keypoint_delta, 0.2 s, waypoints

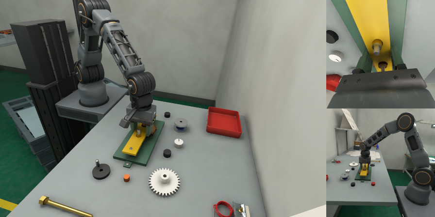R -59 432 536, -1 100 1, -97 -1 25, 47. Base. Camera 482, 3 53 85, 100 -5 0

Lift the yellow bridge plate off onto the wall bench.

R500467500491500502510500497 B500500500
